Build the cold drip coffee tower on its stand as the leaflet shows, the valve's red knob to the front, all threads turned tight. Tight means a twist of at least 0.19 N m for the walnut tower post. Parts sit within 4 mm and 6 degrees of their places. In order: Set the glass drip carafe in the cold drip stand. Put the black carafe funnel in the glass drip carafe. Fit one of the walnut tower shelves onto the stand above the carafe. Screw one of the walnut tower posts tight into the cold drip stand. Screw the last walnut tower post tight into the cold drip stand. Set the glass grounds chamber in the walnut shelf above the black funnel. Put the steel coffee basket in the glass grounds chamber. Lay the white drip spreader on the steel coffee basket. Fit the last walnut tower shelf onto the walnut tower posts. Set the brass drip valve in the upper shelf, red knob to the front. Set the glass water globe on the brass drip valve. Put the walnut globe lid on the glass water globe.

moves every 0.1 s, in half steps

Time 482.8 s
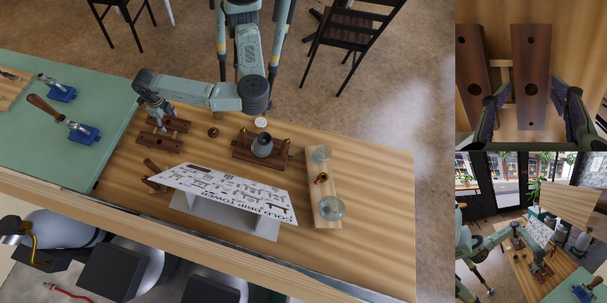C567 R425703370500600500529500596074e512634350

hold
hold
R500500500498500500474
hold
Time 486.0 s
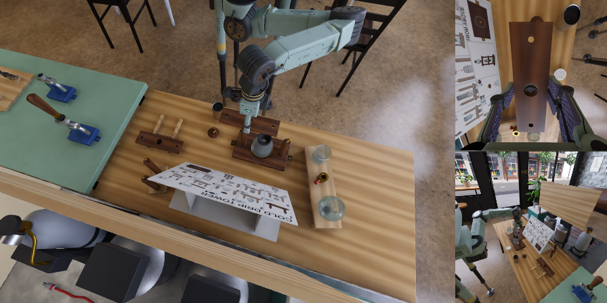C567 R513657340499600499530501595057e581614395

R588522469e526502546
R569538476e519494539
R538538485e512500522
R513530494
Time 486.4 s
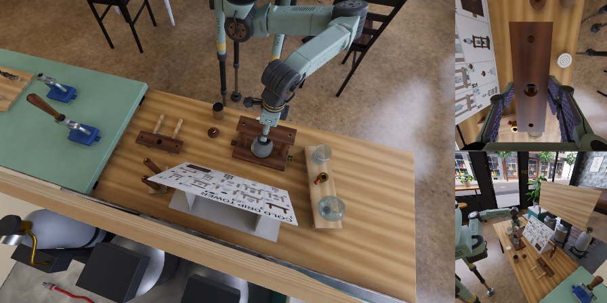C567 R525664336499600499531501595057e585616402

R502520498
R500508500
R500502500
hold
hold
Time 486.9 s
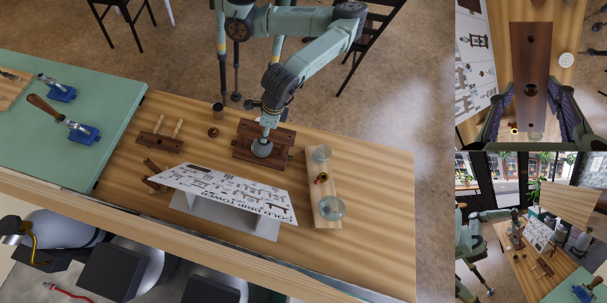C567 R525666336500600499531501595057e586617402

R498500500
hold
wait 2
R502504500498500498500
R502508502
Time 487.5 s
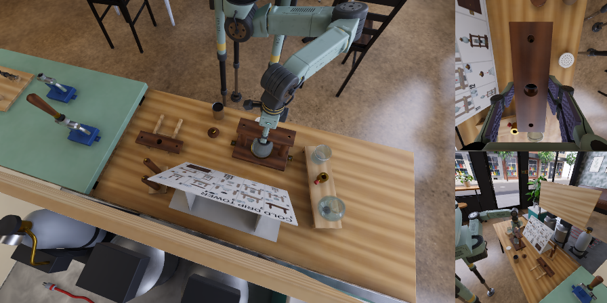C567 R525666336500600499531501595057e586617402

R502510502
R502512500
R500518500
R500526500
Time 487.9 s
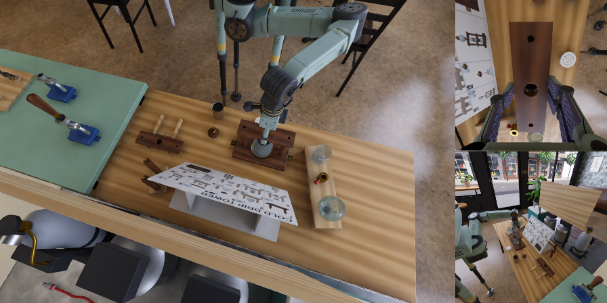C567 R525669336500600498531501595057e586618403

R500524500
R500518500
R500508500
hold
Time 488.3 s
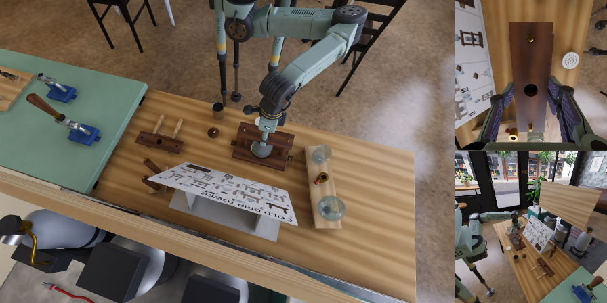C567 R525673336500600498531501595057e587620403

hold
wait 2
R500502500500500500517
hold
hold
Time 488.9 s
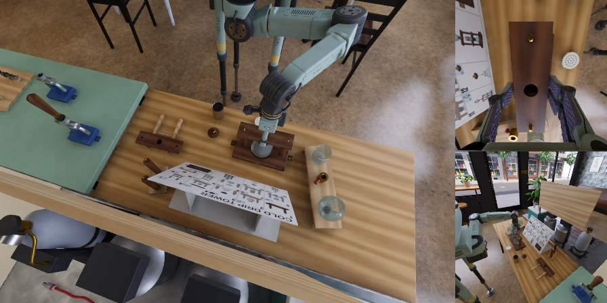C567 R525673336500600498531501595064e587620403

hold
hold
hold
R500488500
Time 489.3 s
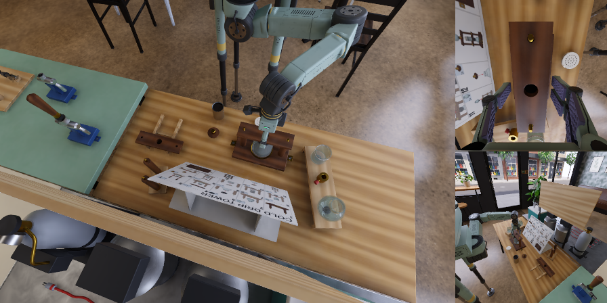C567 R525673336500600498531501595074e587620403

R500468500500498500500
R487448498500490500495
R464436494500478500500
R437436486500466500490
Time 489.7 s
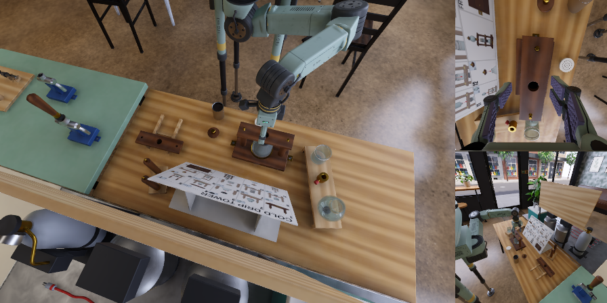C567 R521662335500600498520502598068e584615401

R411446481500458502500
R397456477500454502496
R392466476500450500500e433466430
R388472475498446500496e428482423
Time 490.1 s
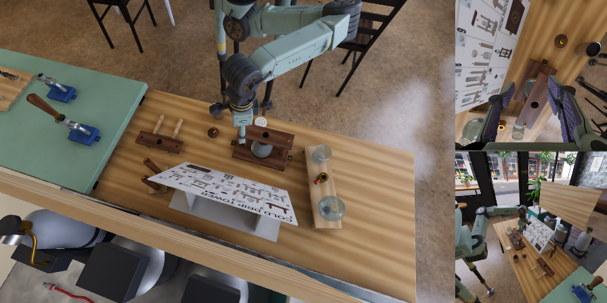C567 R500653330501600499486501599060e572605388

R388480477498446502500e425486430
R388484477500444502497e420484435
R388486477500444502500e416496433
R386488475498442502500e412506434
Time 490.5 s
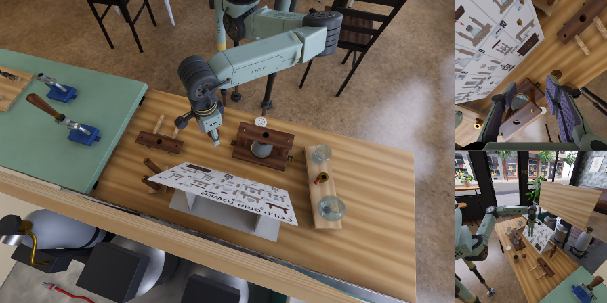C567 R476650325500600499448501586055e555602373

R386494475498442500500e405498445
R388496475498444500500e403492456
R388498475498444502500e401508454
R388504475498444502500e400516458
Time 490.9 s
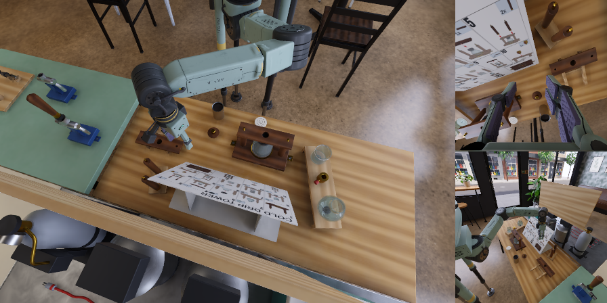C567 R453649320500600500419501558055e534603362

R386510475498444502500
R386514475498448500500
R388518475498450500500
R396534475498452502500
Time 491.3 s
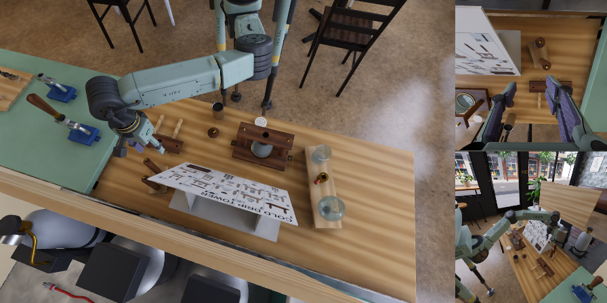C567 R429652315501600500403501524055e511604357

R411550479498458502500
R436556483498468502500
R470548491498482500500
R495536495498492500500
